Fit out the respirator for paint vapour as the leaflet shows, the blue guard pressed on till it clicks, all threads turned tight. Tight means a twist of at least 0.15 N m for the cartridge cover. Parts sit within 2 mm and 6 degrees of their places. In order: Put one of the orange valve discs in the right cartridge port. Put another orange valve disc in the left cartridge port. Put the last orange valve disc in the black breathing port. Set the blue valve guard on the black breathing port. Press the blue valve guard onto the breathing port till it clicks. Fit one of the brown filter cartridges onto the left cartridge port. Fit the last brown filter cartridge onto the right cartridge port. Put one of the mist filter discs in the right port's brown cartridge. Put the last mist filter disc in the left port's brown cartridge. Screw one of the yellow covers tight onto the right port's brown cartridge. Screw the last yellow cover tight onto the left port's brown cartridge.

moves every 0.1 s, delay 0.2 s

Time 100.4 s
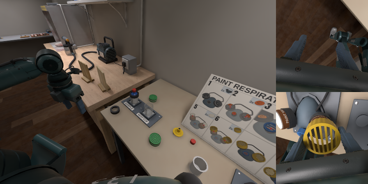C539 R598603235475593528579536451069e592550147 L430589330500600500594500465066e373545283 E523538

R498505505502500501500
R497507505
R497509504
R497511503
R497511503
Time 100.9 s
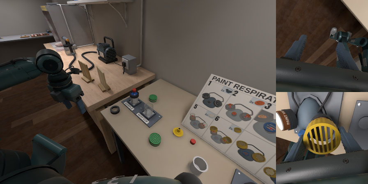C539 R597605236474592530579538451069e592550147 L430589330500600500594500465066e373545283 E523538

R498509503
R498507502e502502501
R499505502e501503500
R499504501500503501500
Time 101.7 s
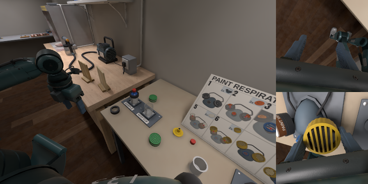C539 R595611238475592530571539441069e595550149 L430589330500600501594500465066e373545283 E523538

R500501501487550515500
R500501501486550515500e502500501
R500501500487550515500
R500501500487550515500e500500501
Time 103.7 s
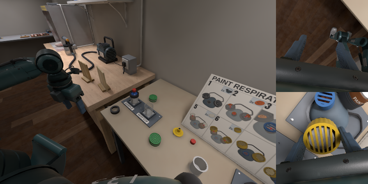C539 R595611239474592531502469595069e596548149 L430589330500600500594500465066e373545283 E523538

R500501499486550515500e500500500
R500501499486550515500
R499501500486550516500e502498501
R499501500487546515500
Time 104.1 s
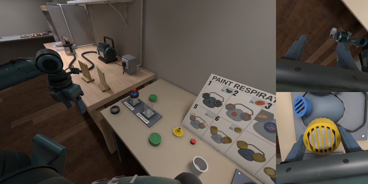C539 R595611238475592531571495570069e596547149 L430588330500600500594500465066e373545283 E523538

R499501500491529509500e502501501
R499501500496511504500
hold
hold
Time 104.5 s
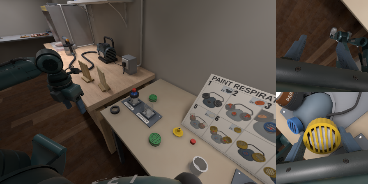C539 R595612238475592530597521516069e596547149 L430588330500600501594500465066e373545283 E523538

R500501500500499500511
hold
hold
hold
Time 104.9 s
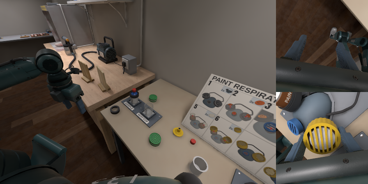C539 R595612238475592530597522514069e596547149 L430588330500600500594500465066e373545283 E523538

R500500500503488497500
R500500500509468491500
R500500500513454486500e499502501
R500500500514449484500
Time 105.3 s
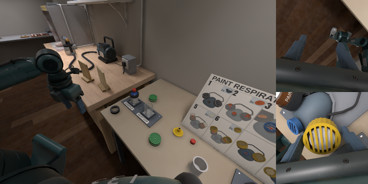C539 R595612238475592530596520521080e596547150 L430588330500600500594500465066e373545283 E523538

R500500500514448484500e499504500
R500500501514448484500
R501500501514448484500e500501499
R500499500514448484500
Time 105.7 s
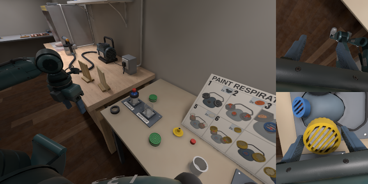C539 R595612238475592530551486585080e596547149 L430588330500600500594500465066e373545283 E523538

R500499500514449484500e499502501
R500500500514449484500
R500500500514448485497e500503501
R500500500513448485500
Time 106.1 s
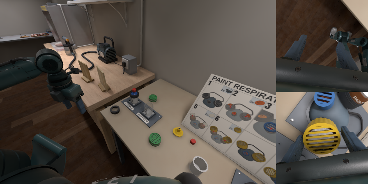C539 R595612239475592530484465592080e596548149 L430588330500600500594500465066e373545283 E523538

R500500501514448484500e500501499
R499500500514448484500e499503500
R499500500511460488497
R500500500505480494500
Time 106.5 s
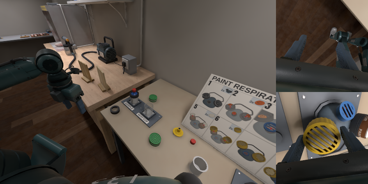C539 R595612239475592530419463545077e596548150 L430589330500600500594500465066e373545283 E523538

R501500500501495498497
R500500500500500500500
R500500500500500500497
R500500500500500500500
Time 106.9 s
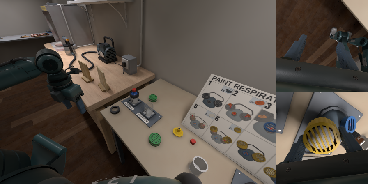C539 R595612239475592530405471509071e596548150 L430589330500600500594500465066e373545283 E523538

R500500500500500500497
hold
R500500500497512504500
R500500500492532510500e499501500
R500500500488547514500
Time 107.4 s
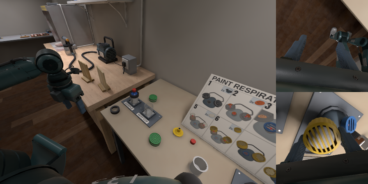C539 R595612239475592530405471508069e596548150 L430589330500600500594500465066e373545283 E523538

R500500500486551515500e500500499
R500500500486551516500
R500501500486552516500e500501500
R500501500486552516500
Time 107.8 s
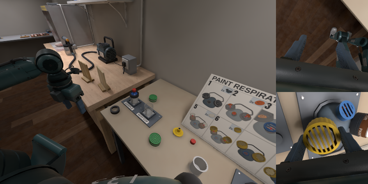C539 R595612239475592530433461563069e596548149 L430588330500600500594500465066e373545283 E523538

R500501500486552516500e501499501
R500501500485552516500
R500500500485552516500e502499501
R500501499486551516500
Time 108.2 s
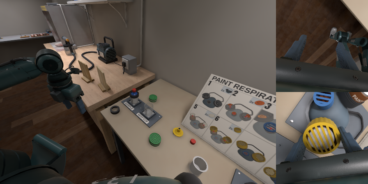C539 R595612239475592531507470595069e596548149 L430589330500600500594500465066e373545283 E523538

R499501499486552516500e499501500
R499500500485552516500
R500500500485551516500e503499502
R501501501489541512508
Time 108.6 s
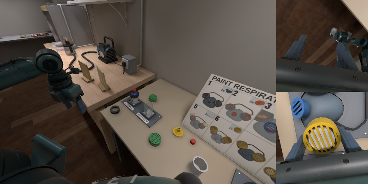C539 R595612239475592531576499565069e596547149 L430588330500600501594500465066e373545283 E523538

R501501501495521506500
R501500501498507502500
hold
hold
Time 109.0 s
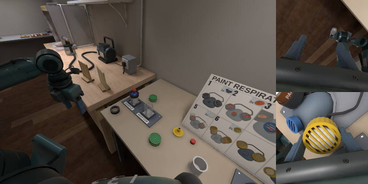C539 R595612238475592530596521516070e596547149 L430589330500600501594500465066e373545283 E523538

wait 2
R501500502500501500511
hold
R501500501
hold
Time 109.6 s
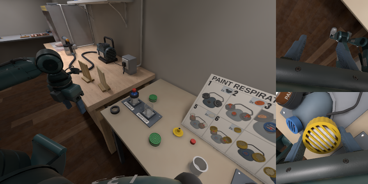C539 R595612238475592530597522514072e597547150 L430589330500600501594500465066e373545283 E523538

hold
hold
R504486495
R510473493500499500500e489503492
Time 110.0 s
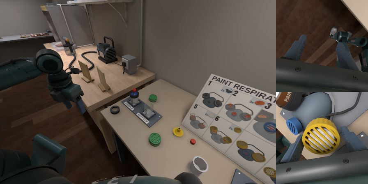C539 R595612238475592530597522514080e597547150 L430589330500600500594500465066e373545283 E523538

R519477500500495498500
R530489510500491495500
R540498518499487493500
R547502522499485492500
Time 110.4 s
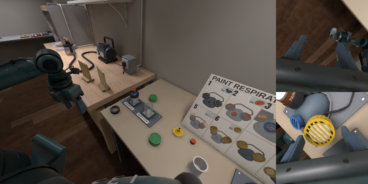C539 R599604237476592529596520517080e595547149 L430589330500600501594500465066e373545283 E523538

R549505524499484492500e535500536
R549506524499483492500
R548508524499482493500
R547510525499482493500
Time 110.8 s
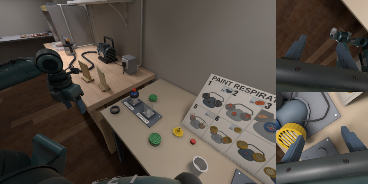C539 R618605246480595524593510536080e609546161 L430588330500600501594500465066e373545283 E523538

R547510525499482493500
R547510526499481493500
R546511526498479493500
R546511527498478493500
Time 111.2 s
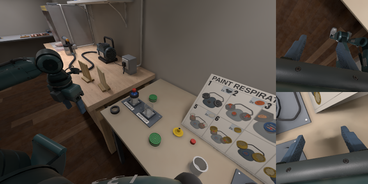C539 R639608256485597517580502560080e621544178 L430589330500600501594500465066e373545283 E523538

R546509528498476493500
R546508529497474493500
R545506529496473493500e505499560
R544505528496473493500
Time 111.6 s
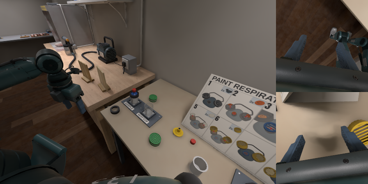C539 R659612268490599511556497583080e628543199 L430589330500600501594500465066e373545283 E523538

R536505522496477494500
R524507514496483495500
R513504507498490497500
hold
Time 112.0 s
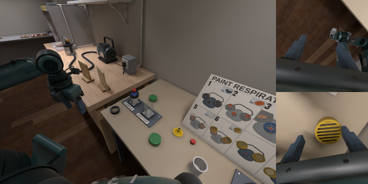C539 R677615279497600502522498598080e628545225 L430589330500600500594500465066e373545283 E523538

R501501500500500499500
hold
hold
R498507500
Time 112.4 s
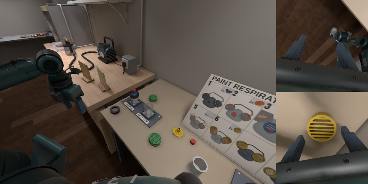C539 R680616281500600500513500599080e627546231 L430589330500600500594500465066e373545283 E523538

R497515500500500500497
R498523499
R499524500
R499518500
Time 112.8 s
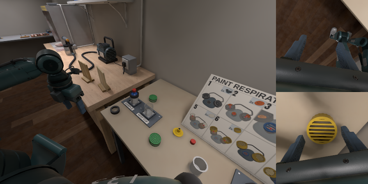C539 R679619281500600500513500599080e627547231 L430589330500600500594500465066e373545283 E523538

R500509500
hold
R500500500
R500500500500500500497
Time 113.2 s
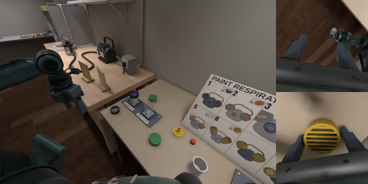C539 R679626281500600500513500599077e626551232 L430589330500600500594500465066e373545283 E523538

hold
R500500500
R500500500500500500497
hold
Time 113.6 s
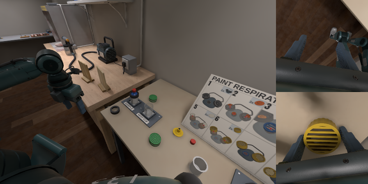C539 R679626281500600500513500599074e626551232 L430589330500600500594500465066e373545283 E523538

R500500500500500500497
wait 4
R500490500
R500481498500498500500
R499479488499488499500
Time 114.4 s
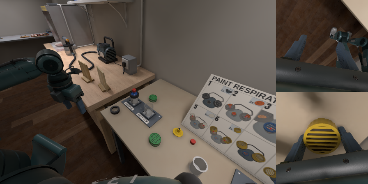C539 R679626281500600500513500599070e626551232 L430589330500600500594500465066e373545283 E523538

R497482476497476499500
R493482466496465499500
R490481459496459500500
R486482454495457500500
